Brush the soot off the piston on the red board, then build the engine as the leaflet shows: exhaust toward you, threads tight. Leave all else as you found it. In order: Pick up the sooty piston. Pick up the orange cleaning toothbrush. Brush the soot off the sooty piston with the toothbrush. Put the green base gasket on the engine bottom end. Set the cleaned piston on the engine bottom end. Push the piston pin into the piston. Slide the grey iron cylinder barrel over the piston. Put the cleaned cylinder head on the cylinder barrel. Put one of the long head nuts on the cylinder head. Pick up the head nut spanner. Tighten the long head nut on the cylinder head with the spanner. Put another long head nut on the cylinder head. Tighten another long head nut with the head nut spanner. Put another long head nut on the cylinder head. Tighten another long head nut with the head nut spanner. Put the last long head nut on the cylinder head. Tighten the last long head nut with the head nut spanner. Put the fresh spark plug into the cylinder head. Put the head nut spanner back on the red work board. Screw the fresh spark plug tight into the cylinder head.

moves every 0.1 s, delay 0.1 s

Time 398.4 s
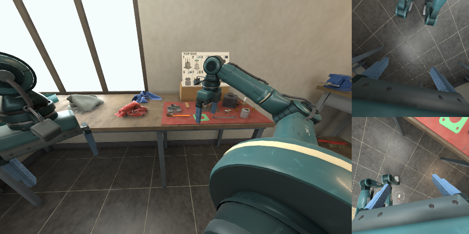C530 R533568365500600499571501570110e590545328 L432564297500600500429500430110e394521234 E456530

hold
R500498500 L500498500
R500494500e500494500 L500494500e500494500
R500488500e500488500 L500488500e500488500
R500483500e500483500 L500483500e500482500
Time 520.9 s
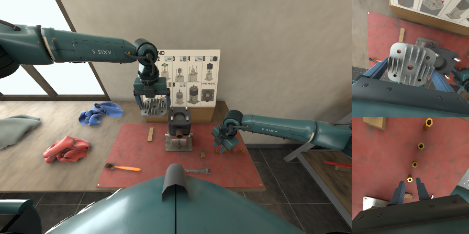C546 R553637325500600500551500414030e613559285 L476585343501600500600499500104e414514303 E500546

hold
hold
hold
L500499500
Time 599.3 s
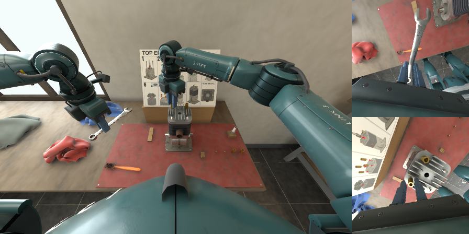C546 R495587352501600499575499434022e558538313 L439579311499600500586501449012e375525272 E500546

R500500500500443500500
R500500500500449500500
R500499500500458500500
R500499500500475500500
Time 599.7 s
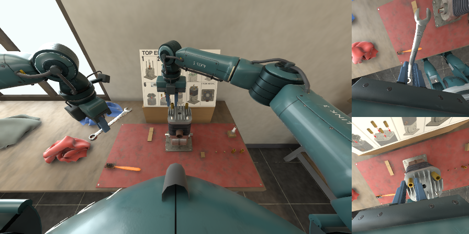C546 R494587352501600500600499504022e558537313 L439579311499600500586501449012e375525272 E500546

R500500500500491500478
hold
hold
hold
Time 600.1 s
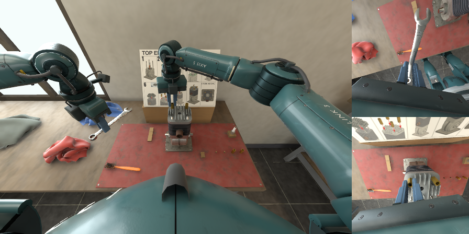C546 R495587352501600500598499519012e558537313 L439579311499600500586501449012e375525272 E500546

R500500500500503500500
R500500500500516500500
R500500500500532500500
R500500500500546500500
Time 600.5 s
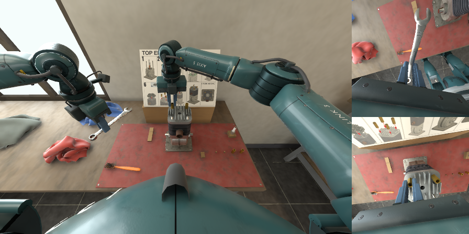C546 R495587352501600500600499504012e558537313 L439579311499600500586501449012e375525272 E500546

R500500500500554500500
R499500500500557500500
R499500500500557500500
R499500500500557500500
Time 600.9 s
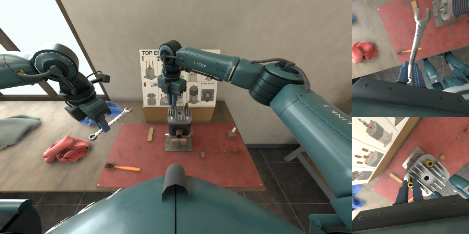C546 R495587352501600499574499433012e558537313 L439579311499600500586501449012e375525272 E500546

R499500500500557501500e501505501
R499500500500557501500
R499500500500557500500
R499500501500558500500
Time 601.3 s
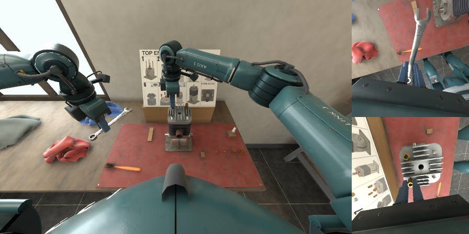C546 R495587352500600499500499400012e558539313 L439579311499600500586501449012e375525272 E500546

R499500501500558501500
R499500501500557501500
R499500501500557500500
R499500501500557500500
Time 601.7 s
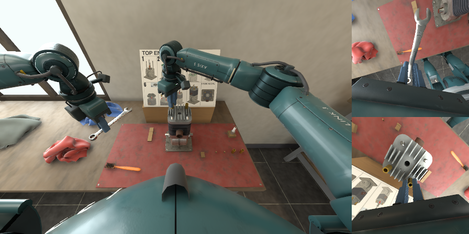C546 R495587352500600499426499433012e559539313 L439579311499600500586501449012e375525272 E500546

R499500502500558501500
R499500502500558500500
R499500502500558500500
R500501502501558500500
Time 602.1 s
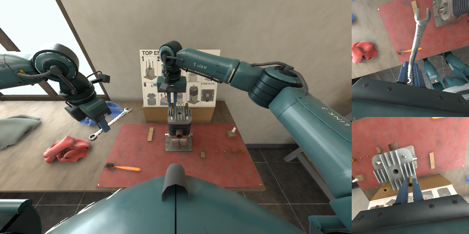C546 R494587352500600500400500510012e558539313 L439579311499600500586501449012e375525272 E500546

R500501502501558500500
R500501502501557500500
R500501502501557500500
R500501502501558500500
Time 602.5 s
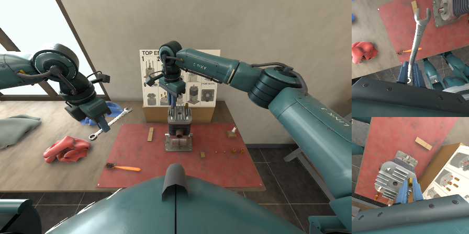C546 R494587352500600500441500580012e558540313 L439579311499600500586501449012e375525272 E500546

R500501501500557500500
R501501501500550500500
R501501501501541500500
R501501501501525500500
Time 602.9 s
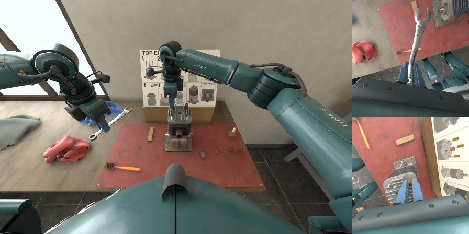C546 R494587352500600500513500599012e558540313 L439580311499600500586501449012e375525272 E500546

hold
hold
R500501501500500500500
hold
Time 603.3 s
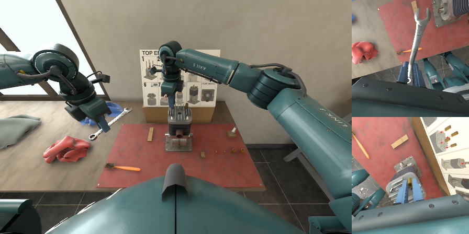C546 R494588352500600500528500596012e558540313 L439580311499600500586501449012e375525272 E500546

hold
R501501501500500500510
hold
R500500500
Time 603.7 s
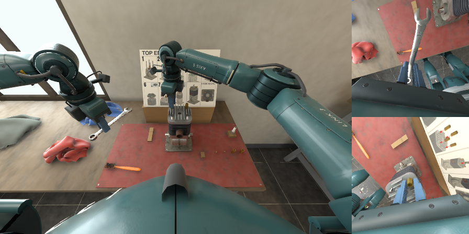C546 R495588352501600500528500596022e558540313 L439580311499600500586501449012e375525272 E500546

hold
R499499499500497500500
R500500500500484500500
R500500500500468500500
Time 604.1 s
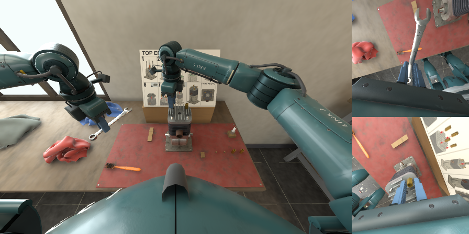C546 R494588352500600500524500597022e558540313 L439579311499600500586501449012e375525272 E500546

R500500500501456500500
R500500500501449500500
R500500500500446500500
R500500500500445500500
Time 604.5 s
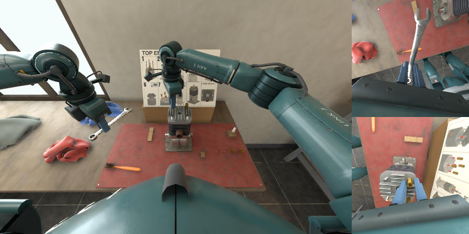C546 R494588352500600501460499592022e559540313 L439579311499600500586501449012e375525272 E500546

R500500500500444500500
R500500500500444500500
R500500500500445500500
R500500500501445500500
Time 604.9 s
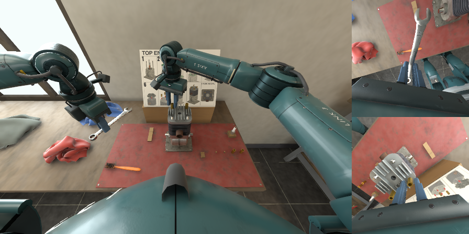C546 R494588352499600500406499535022e559539313 L439580311499600500586501449012e375525272 E500546

R500500500501444500500
R500499500500445500500
R500499500500445499500
R500500500501444500500
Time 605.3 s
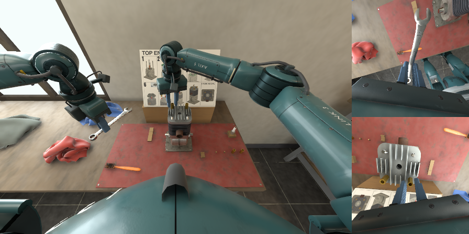C546 R495588352499600500410499457022e559539313 L439580311499600500586501449012e375525272 E500546

R500500500500444500500
R500500500500445500500
R499500500500445500500
R500501499500444500500
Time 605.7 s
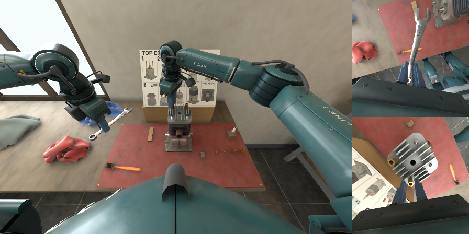C546 R494588352500600499469499405022e558538313 L439580311499600500586501449012e375525272 E500546

R500500499500444500500
R500500500500446500500
R500500500500452500500
R500500500500460500500
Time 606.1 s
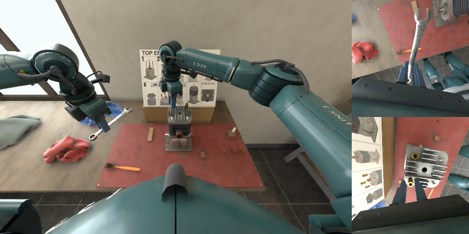C546 R494588352500600499546499411022e558538313 L439580311499600500586501449012e375525272 E500546

R500500500501476500500
R500500500500491500478
R500500500500499500500
R500500500
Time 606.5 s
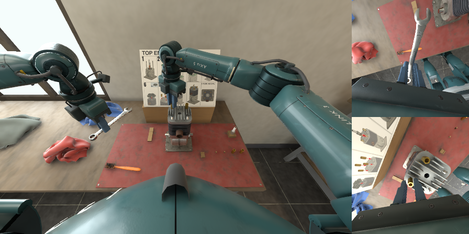C546 R494588352500600499570499428015e558538313 L439580311499600500586501449012e375525272 E500546

hold
R500500501500503500500
R500500501500517500500
R500500501500533500500
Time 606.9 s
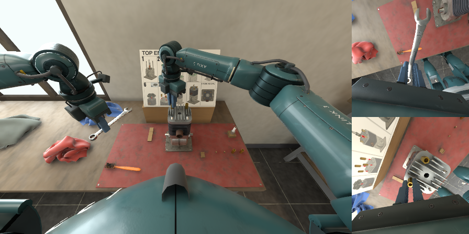C546 R495588352500600499567499426012e558538313 L439579311499600500586501449012e375525272 E500546

R500500501500547500500
R500500501500555500500
R500500501500559500500
R499500501500559500500
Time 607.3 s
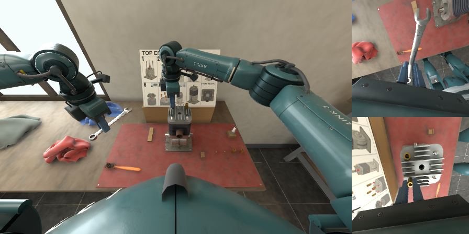C546 R495588352500600499504499400012e558538313 L439579311499600500586501449012e375525272 E500546

R499500501500559500500
R499500501500560501500e501504500
R500500501500560501500
R500500501500560500500
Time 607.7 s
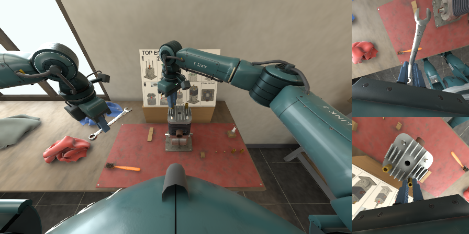C546 R494587352500600500427500431012e559538313 L439579311499600500586501449012e375525272 E500546

R499500501500559500500
R499500501500558501500
R499500501500553501500
R500500501500545501500
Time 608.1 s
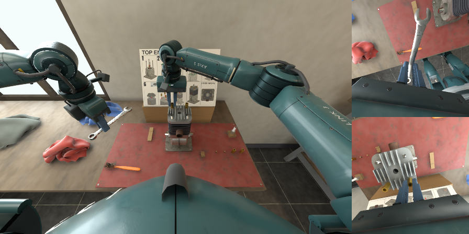C546 R494587352500600500400500508012e559538313 L439579311499600500586501449012e375525272 E500546

R500500501500535501500
R500500501500527501500
R499500501500523501500
R499500501500522500500
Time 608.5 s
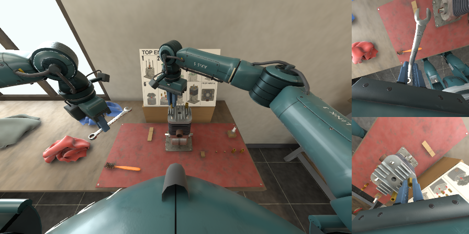C546 R495587352500600500415500553012e559539313 L439579311499600500586501449012e375525272 E500546

R500500501500522500500
R500500501500522501500
R500500501500522501500
R500500501500521500500
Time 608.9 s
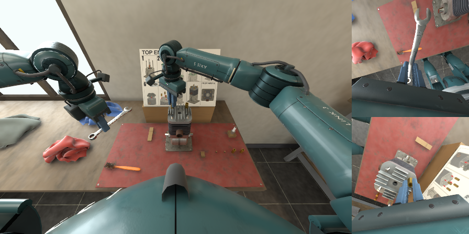C546 R495587352500600500435500576012e559539313 L439579311499600500586501449012e376525272 E500546

R500500501500514500500
hold
hold
R500500501501502500516
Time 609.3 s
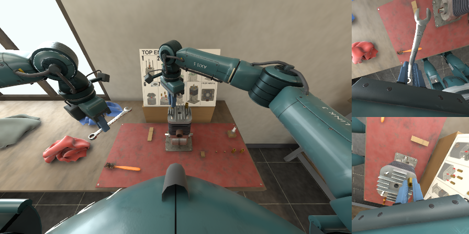C546 R495587352500600500447500585012e558539313 L439579311499600500586501449012e375525272 E500546

hold
hold
hold
hold
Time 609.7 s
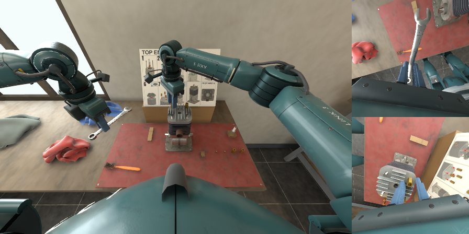C546 R495587352500600501449499586028e559539313 L439579311499600500586501449012e375525272 E500546

hold
R500490500
R500479500500499500500 L501500500
R501472499500498501503 L505500502500497500500
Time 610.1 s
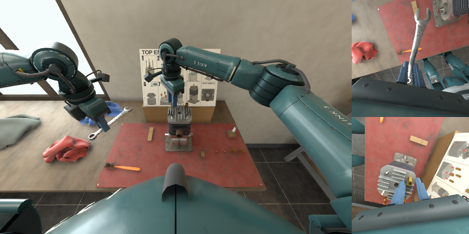C546 R495584352500600501449499586028e559538313 L439579311499600500586501449012e375525272 E500546

R503474498500496500500 L510500505500493500500
R507483498500492500500 L517500509500488500500
R511493497500488500500 L524500512500483500500
R516501495499483500500 L531500516501478499500
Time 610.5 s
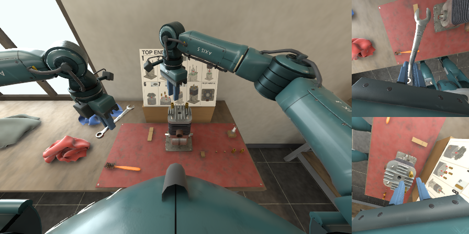C546 R497575352500600501441499581031e560533313 L444579314499600500592501461012e378523276 E500546

R520505493500478500500 L538500520501473499500e528488531
R526507492500472500500e528509497 L545500523500467499500e539486536
R531508490500467500500 L551501526500464499500
R536510489500461500500 L553501527501462499500
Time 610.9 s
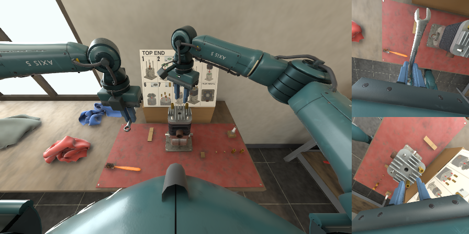C546 R506578349499600501417499555031e569535312 L461580323499600500600501502012e391519290 E500546

R539510487500456499500 L552500526501462499500
R543511485500452499500 L546500523501466499500
R546512484500448499500 L541500521500471499500
R548512484500447500500 L533500518500476500500
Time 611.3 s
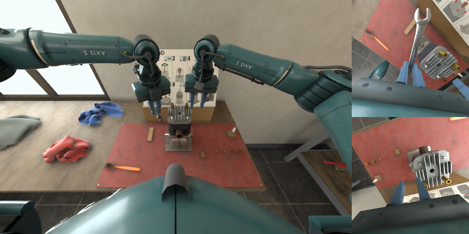C546 R523582343499600501400499493031e586539307 L481580333500600500586500551012e411517302 E500546

R548513484499447499500 L526500514501481500500
R547512484500447499500 L518500509501486499500
R547512484500446499500 L512500506500491499500
R547512484500447500500 L506500503500495500500
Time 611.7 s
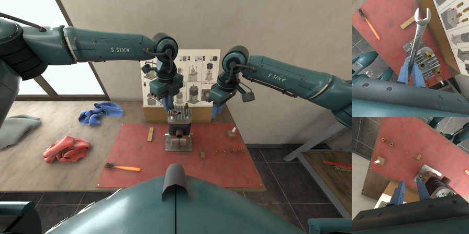C546 R543588336499600500433500425031e604542297 L492580339500600500570500571012e423517307 E500546

R546512485499449499500
R541511486499454499500
R536509488500458499500
R531508490500464500500
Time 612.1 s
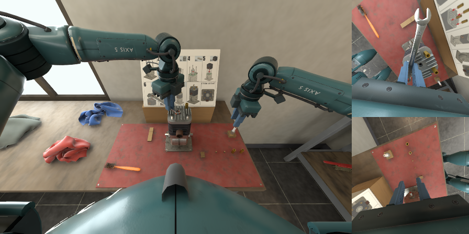C546 R561593330500600499498499400031e618544283 L493580339500600500568500573012e425517307 E500546

R527507491500469500500
R522509493500476499500
R517513494500481499500
R513524496499486500500
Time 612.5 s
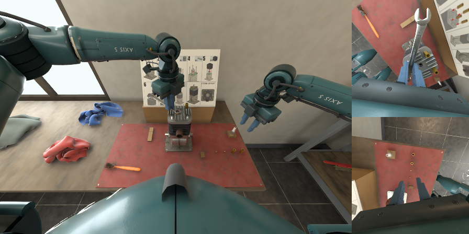C546 R572596327500600500539500408031e624544273 L492580339500600500568500573012e425517307 E500546

R509536497499490500500e503506493
R506551499500494499500e500509498
R502560500e497515502
R501562500500499500500
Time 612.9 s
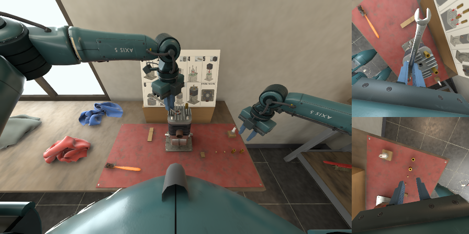C546 R576614326501600499551499414031e625547271 L492581339500600500568500573012e425517307 E500546

R500555500
R500541500 L500499500
R500527499
R500513500
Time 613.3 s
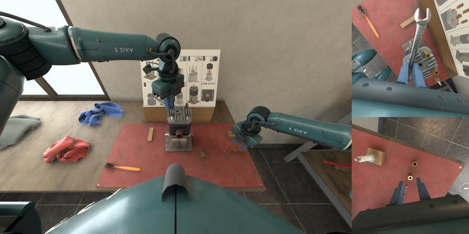C546 R576635326500600499551499414031e623555273 L492581339500600500568500573012e425517307 E500546

R500504500
hold
hold
hold
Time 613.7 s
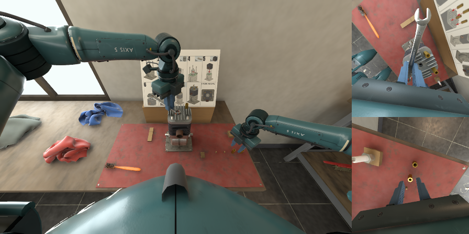C546 R576637326500600499551499414031e622556273 L492581339500600500568500573012e425517307 E500546

hold
hold
R499508500
R499515500
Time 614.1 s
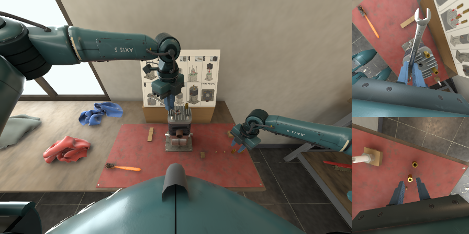C546 R576637326500600499551499414031e622556273 L492581339500600500568500573012e425517307 E500546

R499518500
R499515500500500500469
R500510500
hold
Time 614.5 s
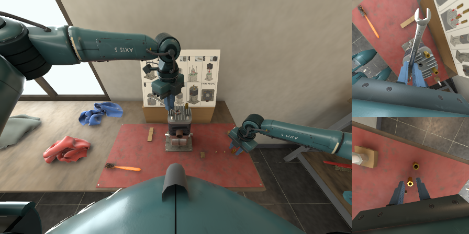C546 R575644325500600499551499414027e621559274 L492581339500600500568500573012e425517307 E500546

R500500500
hold
hold
hold
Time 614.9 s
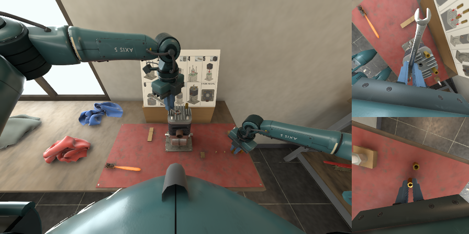C546 R575644326500600499551499414012e621559274 L492581339500600500568500573012e425517307 E500546

hold
R500491500 L509500497
R500481500500499500500 L521501494
R501472501500498500500 L535502489
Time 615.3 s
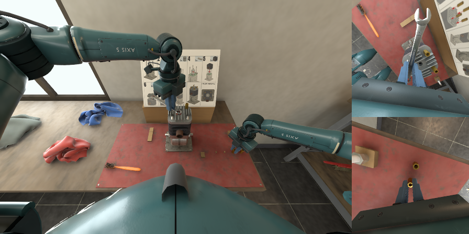C546 R575642326500600499551499414012e621559274 L495581338500600500568500573012e426517307 E500546

R503469503500497500500 L545503486
R505467507500493500500 L548503485500500499500
R509467511500487500500 L544503486
R512462515500482500500 L532505489
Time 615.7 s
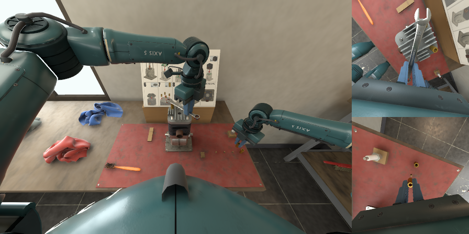C546 R577628328500600500558499418012e623554272 L513582333500600500568500573012e440517309 E500546

R515456519500478500500 L519508494
R517450522500475500500 L507513499
R518449522499474500500 L500515501
R516455520499477499500 L498511501
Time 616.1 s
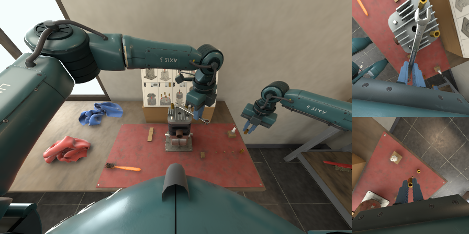C546 R583609336500600500581500442012e624548273 L520586331501600500568500573012e449519310 E500546

R513464516500481499500e498486506
R509474511500486500500 Le500497499
R506482508500491500500
R503491504
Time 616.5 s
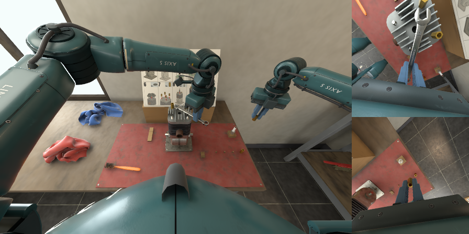C546 R588595342500600499593500464012e623542275 L520588331501600500568499573012e448520310 E500546

hold
hold
hold
R500501500500499500500 L498500501
